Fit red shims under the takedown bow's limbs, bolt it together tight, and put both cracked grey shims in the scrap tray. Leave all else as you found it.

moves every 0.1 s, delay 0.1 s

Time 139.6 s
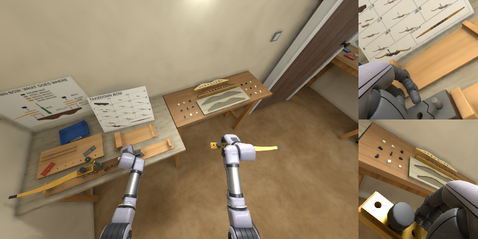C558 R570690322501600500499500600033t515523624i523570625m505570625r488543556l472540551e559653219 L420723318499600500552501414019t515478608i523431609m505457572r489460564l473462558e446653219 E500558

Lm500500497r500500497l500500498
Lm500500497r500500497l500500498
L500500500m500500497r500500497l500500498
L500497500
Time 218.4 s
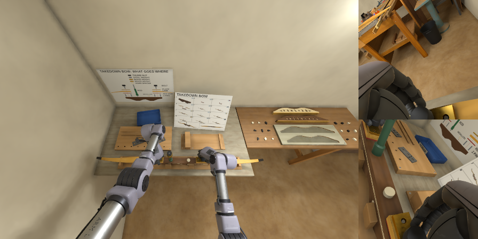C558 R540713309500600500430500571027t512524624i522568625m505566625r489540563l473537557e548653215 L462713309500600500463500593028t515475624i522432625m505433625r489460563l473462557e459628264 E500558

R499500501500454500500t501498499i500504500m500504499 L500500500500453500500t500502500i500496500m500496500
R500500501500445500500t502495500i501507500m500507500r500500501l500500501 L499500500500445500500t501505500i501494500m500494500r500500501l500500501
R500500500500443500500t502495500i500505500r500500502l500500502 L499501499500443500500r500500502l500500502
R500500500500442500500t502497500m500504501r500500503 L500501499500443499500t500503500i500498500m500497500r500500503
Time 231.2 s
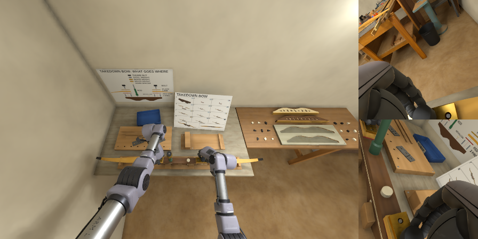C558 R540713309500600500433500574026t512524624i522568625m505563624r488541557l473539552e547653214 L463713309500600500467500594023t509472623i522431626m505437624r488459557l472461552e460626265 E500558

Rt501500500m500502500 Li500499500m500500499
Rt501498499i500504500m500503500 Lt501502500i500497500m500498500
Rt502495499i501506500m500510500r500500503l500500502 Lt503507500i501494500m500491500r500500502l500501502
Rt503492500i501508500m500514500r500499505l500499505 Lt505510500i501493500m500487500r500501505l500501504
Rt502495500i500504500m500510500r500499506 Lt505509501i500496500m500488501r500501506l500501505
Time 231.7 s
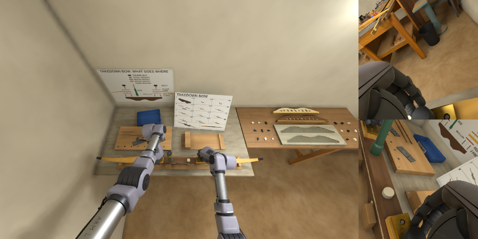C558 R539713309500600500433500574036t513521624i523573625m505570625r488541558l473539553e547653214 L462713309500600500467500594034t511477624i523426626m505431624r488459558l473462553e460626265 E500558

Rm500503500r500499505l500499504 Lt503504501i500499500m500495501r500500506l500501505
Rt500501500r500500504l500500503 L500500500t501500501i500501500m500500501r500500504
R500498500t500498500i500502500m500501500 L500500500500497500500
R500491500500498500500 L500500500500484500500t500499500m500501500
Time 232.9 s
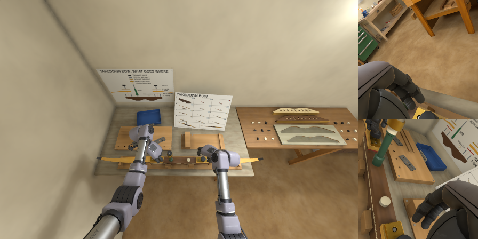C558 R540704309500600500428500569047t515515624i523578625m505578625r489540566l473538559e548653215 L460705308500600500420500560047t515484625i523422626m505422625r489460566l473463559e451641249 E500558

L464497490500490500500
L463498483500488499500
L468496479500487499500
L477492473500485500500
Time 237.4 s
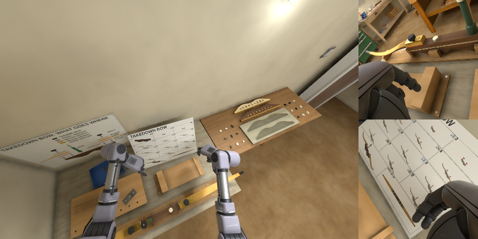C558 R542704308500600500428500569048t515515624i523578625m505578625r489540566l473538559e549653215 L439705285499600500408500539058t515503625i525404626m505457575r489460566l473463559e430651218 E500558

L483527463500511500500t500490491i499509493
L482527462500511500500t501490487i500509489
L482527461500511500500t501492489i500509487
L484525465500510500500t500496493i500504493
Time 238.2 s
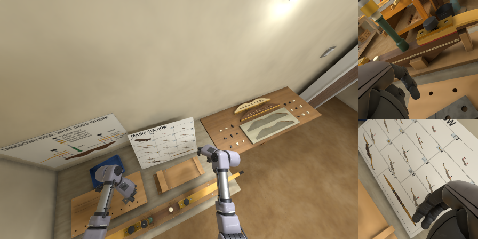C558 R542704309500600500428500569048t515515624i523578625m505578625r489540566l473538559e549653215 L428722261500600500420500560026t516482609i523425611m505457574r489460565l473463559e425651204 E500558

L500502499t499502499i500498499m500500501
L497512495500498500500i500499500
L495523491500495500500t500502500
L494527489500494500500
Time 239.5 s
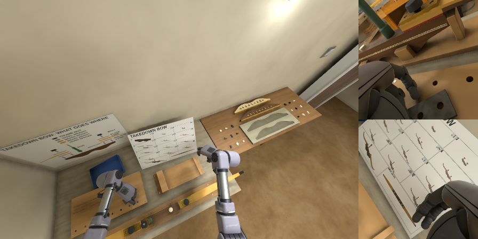C558 R542704309500600500428500569048t515515624i523578625m505578625r489540566l473538559e549653215 L426736256500600500415500553025t516481608i524425609m505457574r489460566l473463559e425651204 E500558

Li500504501
Li500504501
Li500504501
L500501501t500499500i500505500
Lt500501500i500501500
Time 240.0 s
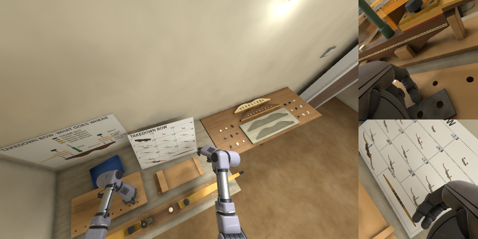C558 R542704309500600500428500569048t515515624i523578625m505578625r489540566l473538559e549653215 L426736256500600500415500553018t516477608i523431609m505457574r489460566l473463559e425651205 E500558

Lt500498499i500502499m500500498r500500498l500499499
Li500502499m500500497r500500497l500500497
Lt500496499i500504499m500500497r500500497
Lm500500497r500500497l500500498
Lt500497500m500500497r500500497l500500498
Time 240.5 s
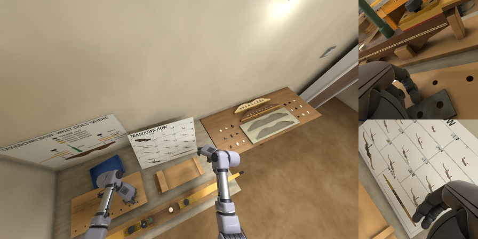C558 R542704309500600500428500569048t515515624i523578625m505578625r489540566l473538559e549653215 L426736256500600500415500553018t515476607i523431609m505457571r489460563l473463556e425651205 E500558

Lm500500497r500500497l500500498
Lm500500497r500500497l500500498
Lm500500497l500499498
L500499500
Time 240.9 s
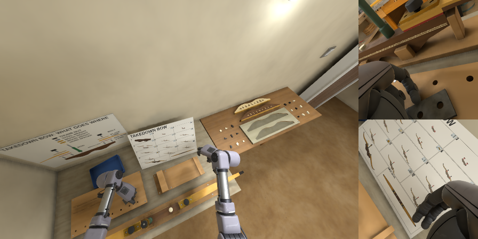C558 R542704309500600500428500569048t515515624i523578625m505578625r489540566l473538559e549653215 L426736256500600500415500553018t515476608i523431609m505456567r489460559l473462554e425651205 E500558

L500496500m500499498r500499499l500499499
L500492500
L500488500500499500500t501496499i500504499r500499499l500499499
L499484501500496500500
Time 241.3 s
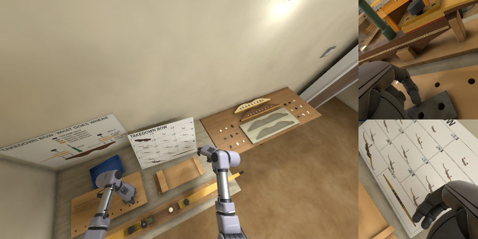C558 R542704309500600500428500569048t515515624i523578625m505578625r489540566l473538559e549653215 L426732257500600500415500553018t515477608i523432609m505455565r488459558l473461552e424651203 E500558

L497482501500492500500
L497487501500489500500
L498494501500489500500
L498498502500489499500
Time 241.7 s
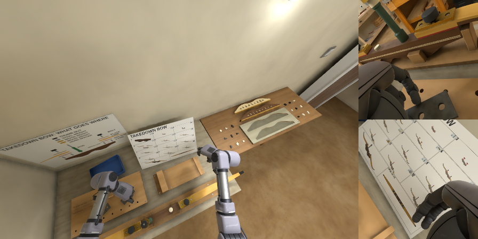C558 R542704309500600500428500569048t515515624i523578625m505578625r489540566l473538559e550653215 L425727257499600500409499540018t515477608i523432609m505455565r488459558l472461552e419649198 E500558

L497499502500489499500
L497499501500489500500
L498499501500488500500
L497499502500487500500
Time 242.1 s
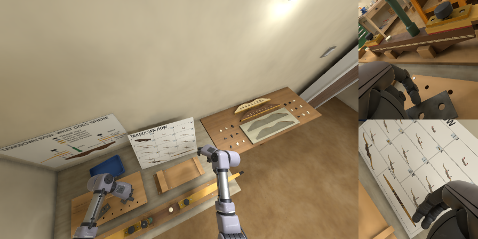C558 R542704309500600500428500569048t515515624i523578625m505578625r489540566l473538559e550653215 L424727258500600500403500525018t515477608i523432609m505455565r488459558l472461552e415648195 E500558

L496499502501486500500
L496499502501486500500
L496500501500486500500
L496499503500487500500
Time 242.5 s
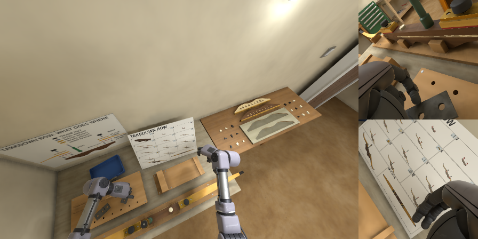C558 R542704309500600500428500569048t515515624i523578625m505578625r489540566l473538559e549653215 L422726258500600500400500504018t515477608i523432609m505455565r488459558l472461552e411645191 E500558

L496499503500487500500
L495499503501488500500
L495499503501488500500
L493499503500486500500
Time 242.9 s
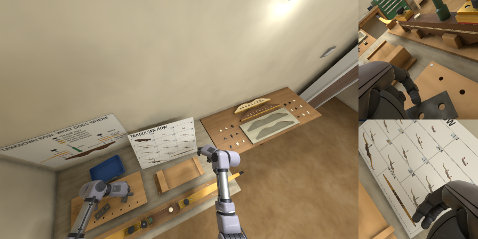C558 R542704309500600500428500569048t515515624i523578625m505578625r489540566l473538559e550653215 L420726260499600500401499486018t515477608i523432609m505455565r488459558l472461552e408643188 E500558

L491498505500484500500
L487497507500483500500
L483497509501482500500
L481496511501483500500
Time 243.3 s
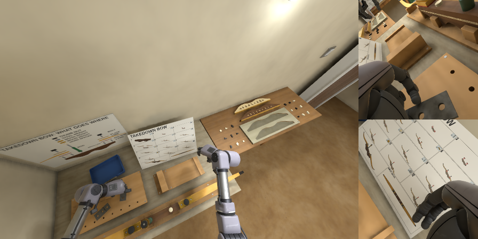C558 R542704309500600500428500569048t515515624i523578625m505578625r489540566l473538559e549653215 L415725263500600500408500462018t515477608i523432609m505455565r488459558l472461552e403640186 E500558

L481496511500484500500
L481496511500486500500
L481496510500486500500
L480496510501485500500
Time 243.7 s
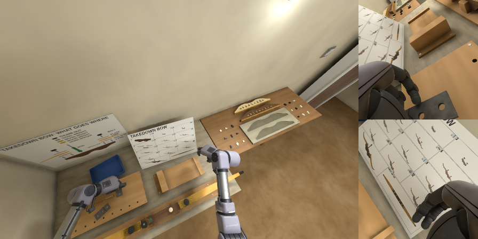C558 R542704309500600500428500569048t515515624i523578625m505578625r489540566l473538559e549653215 L407723267500600500419500442018t515477608i523432609m505455565r488459558l472461552e398637186 E500558

L481497510501485500500
L480497511500485500500
L481496512500486500500
L480496512500486500500
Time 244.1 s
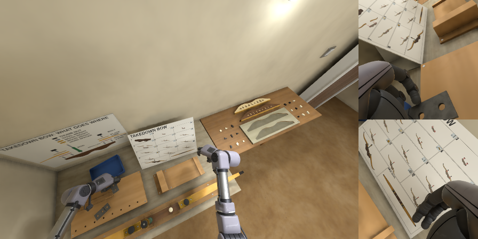C558 R542704309500600500428500569048t515515624i523578625m505578625r489540566l473538559e550653215 L398722272500600500433500426018t515477608i523432609m505455565r488459558l472461552e395634187 E500558

L478497512500486501500
L477498512500485501500
L477498513501485500500
L477498513501485500500
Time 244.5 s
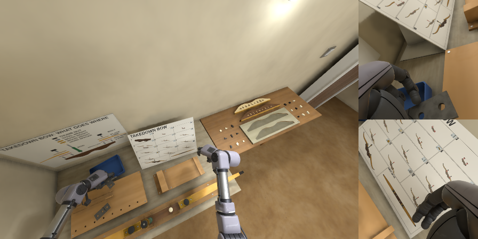C558 R542704309500600500428500569048t515515624i523578625m505578625r489540566l473538559e549653215 L389721277500600500451500413018t515477608i523432609m505455565r488459558l472461552e393633189 E500558

L477498514500485501500
L477498514500485501500
L478499513500486500500
L477499513500486500500
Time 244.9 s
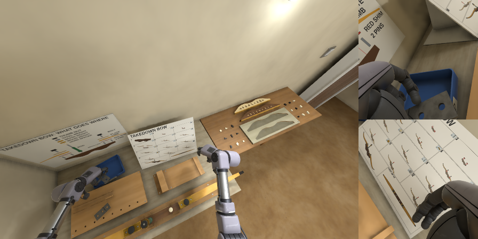C558 R542704309500600500428500569048t515515624i523578625m505578625r489540566l473538559e549653215 L379720283500600500471500404018t515477608i523432609m505455565r488459558l472461552e392634193 E500558

L477498513500485501500
L477498514500485501500
L479499513500486501500
L486499508500491501500
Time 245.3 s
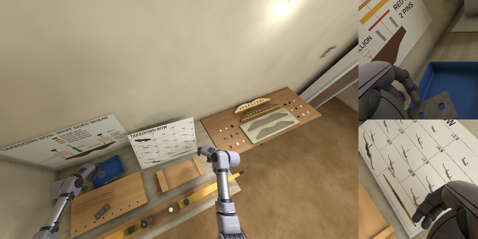C558 R542704309500600500428500569048t515515624i523578625m505578625r489540566l473538559e549653215 L369719289500600499492500400018t515477608i523432609m505455565r488459558l472461552e393635198 E500558

hold
hold
hold
L500514500
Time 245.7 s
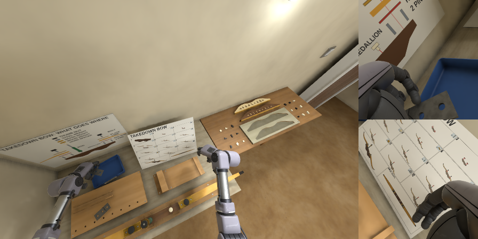C558 R542704309500600500428500569048t515515624i523578625m505578625r489540566l473538559e549653215 L368719289500600500495500400018t515477608i523432609m505455565r488459558l472461552e393635198 E500558

L500527500
L501532501
L500530501
L499527500
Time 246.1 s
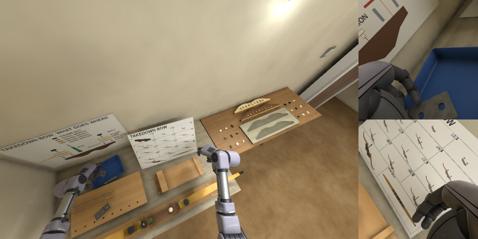C558 R542704309500600500428500569048t515515624i523578625m505578625r489540566l473538559e549653215 L368731289500600500495500400018t515477608i523432609m505455565r488459558l472461552e399639206 E500558

L500524500
L500518500
L500512500i500503499r500499500
L500506500t500499500i500501500
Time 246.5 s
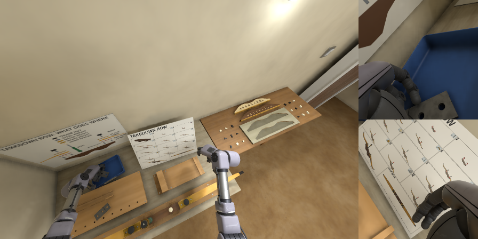C558 R542704309500600500428500569048t515515624i523578625m505578625r489540566l473538559e549653215 L368739289500600500495500400018t515477608i523432609m505455565r488458558l472461552e402641214 E500558

L500502500500500500500t500501500i500499500r500501500
Lr500501500
Lt500501500i500498500
Lt500502500
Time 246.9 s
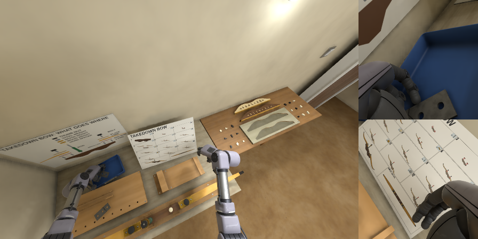C558 R542704309500600500428500569048t515515624i523578625m505578625r489540566l473538559e549653215 L368740289500600500495500400020t515478608i523430609m505455565r488459558l472461552e402641215 E500558

Lt500504501i500497500
Lt500505500i500495500m500501503r500500502l500501502
Lm500501505r500501505l500501504
Lm500500506r500501506l500501505
L500498500m500500506r500501505l500501505
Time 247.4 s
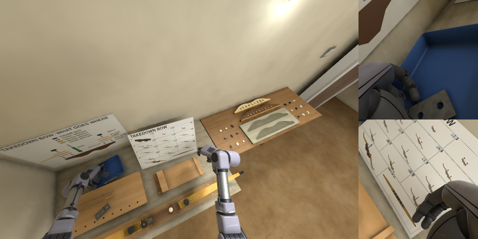C558 R542704309500600500428500569048t515515624i523578625m505578625r489540566l473538559e549653215 L368740289500600500495500400027t515483608i523425609m505457569r489460561l473462555e402641215 E500558

L500487500t500501500i500498500r500500503
L499474500r500500502
L499468499m500500501l500500501
L501468499
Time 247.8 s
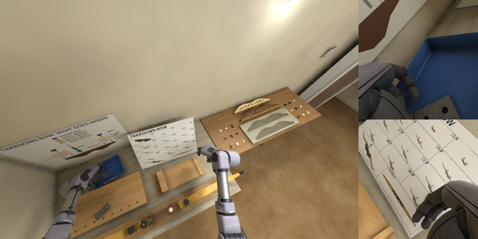C558 R542704309500600500428500569048t515515624i523578625m505578625r489540566l473538559e550653215 L368733289499600500495500400029t515484608i524424609m505456573r489460565l473462559e399639206 E500558

L503474493500496500500
L504481484500492500500
L507491474500488499500
L509498467500484499500
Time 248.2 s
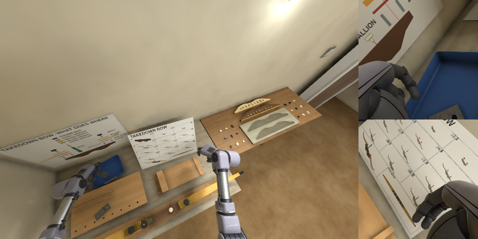C558 R542704309500600500428500569048t515515624i523578625m505578625r489540566l473538559e550653215 L369722285499600499503499400029t515484608i524423609m505456574r489460566l473462559e396636192 E500558

L511501464501482500500
L512501462501481500500
L511500463500481500500
L510500464500482500500
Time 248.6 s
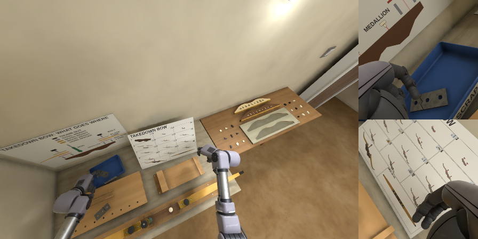C558 R542704308500600500428500569048t515515624i523578625m505578625r489540566l473538559e550653215 L373722270500600500529500404029t515484608i524423609m505456574r489460566l473462559e399635176 E500558

L511501463500482500500
L511502462500482500500
L510501462500481500500
L510501463500482500500
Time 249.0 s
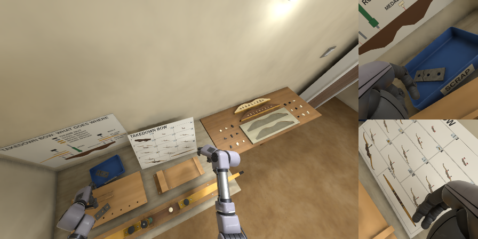C558 R542704309500600500428500569048t515515624i523578625m505578625r489540566l473538559e550653215 L378722254500600499553500415029t515484608i524423609m505456574r489460566l473462559e404631163 E500558

L510501463500482500500
L511501463500481500500
L511501463500482500500
L510500466500484500500
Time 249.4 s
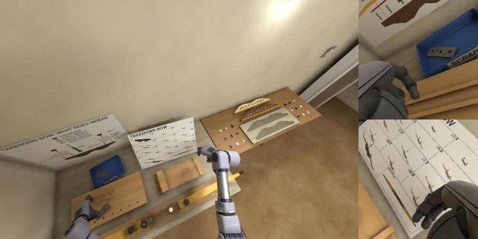C558 R542704308500600500428500569048t515515624i523578625m505578625r489540566l473538559e550653215 L383722238500600500574500433029t515484608i524423609m505456574r489460566l473462559e410628153 E500558

L506500478500489500500
hold
hold
hold
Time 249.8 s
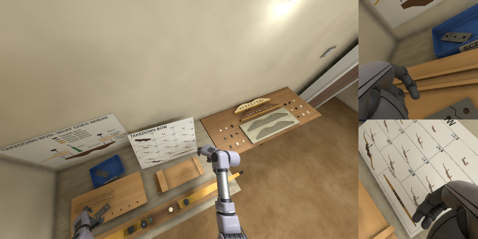C558 R542704309500600500428500569048t515515624i523578625m505578625r489540566l473538559e549653215 L385722231500600500582500443029t515484608i524423609m505456574r489460566l473462559e413627150 E500558

L503512504
L506524509500501499500
L507529511
L505526509
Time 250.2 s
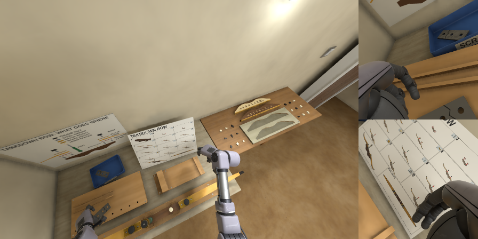C558 R539705308500600500428500570048t515515624i523578625m505578625r489540566l473538559e546654214 L383730234500600500581500441029t515484608i524423609m505456574r489460566l473462559e414635155 E500558

L503519506
L502511503
L500505500
hold
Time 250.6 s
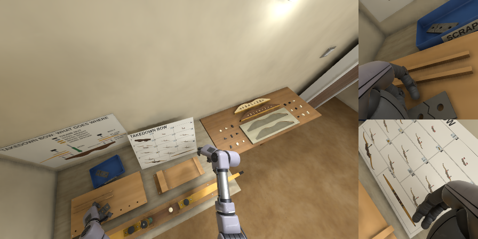C558 R542704309500600500428500569048t515515624i523578625m505578625r489540566l473538559e549653215 L387736236500600500581500442029t515484608i524424609m505456574r489460566l473462559e421637159 E500558

Li500500501
Lt500499500i500501501
Lt500496500i499504501
hold
Lt500494500i499505500
Li499505500
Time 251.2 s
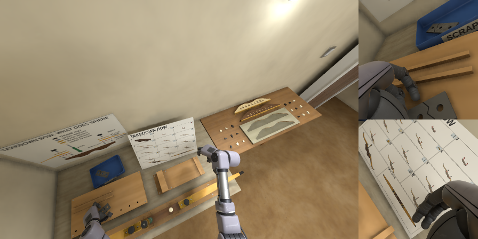C558 R542704309500600500428500569048t515515624i523578625m505578625r489540566l473538559e550653215 L387736236500600500581500442024t515480608i523427609m505456574r489460566l473462559e421637159 E500558

hold
Li499504501
Lt500502500i500501500
Lt501499499i500502499m500500498r500500498l500500498
Lt501498499i500502499m500500497r500500497
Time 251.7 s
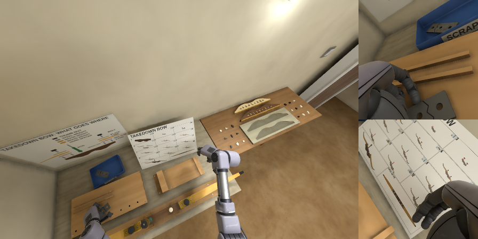C558 R542704309500600500428500569048t515515624i523578625m505578625r489540566l473538559e550653215 L387736236500600500581500442019t515478608i523431609m505456574r489460565l473462559e421637159 E500558

Lt501496500i500503500m500500497r500500497l500500497
Li500504500m500500497r500500497
Lm500500497r500500497l500500498
Lt500496499m500500497r500500497l500500498
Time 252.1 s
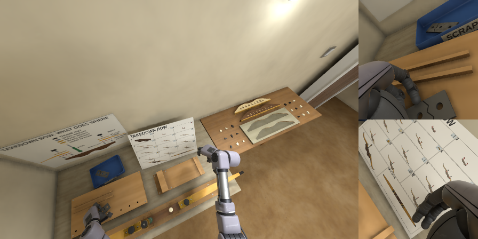C558 R542704309500600500428500569048t515515624i523578625m505578625r489540566l473538559e549653215 L387736236501600500581500442018t516477608i523432609m505456569r489460561l473462556e421637159 E500558

Lm500500497r500499497l500500498
hold
L500499499m500500497l500499498
L500495499m500499498r500499499
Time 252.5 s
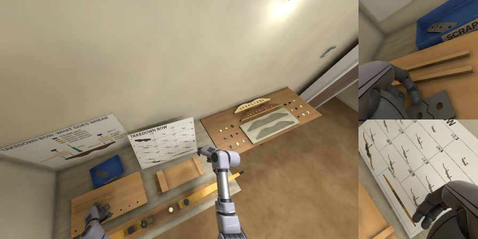C558 R542704309500600500428500569048t515515624i523578625m505578625r489540566l473538559e549653215 L387735236501600500582500442018t515477608i523432610m505456566r488459558l473462554e421637159 E500558

L500488500
L500482503t500496499i499505498r500499499l500499499
L498480513500499500500
L497481525500497500500
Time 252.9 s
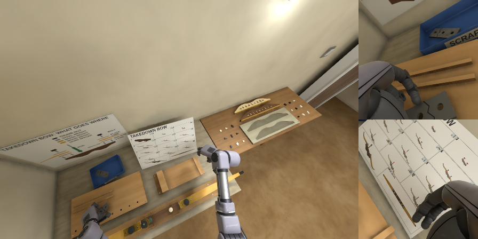C558 R542704308500600500428500569048t515515624i523578625m505578625r489540566l473538559e549653215 L387729237501600500582499443018t515477608i523432610m505455565r488458557l472461552e419635157 E500558

L496485539500496500500
L496489548499495500500
L495491551499494500500
L496491552500494500500
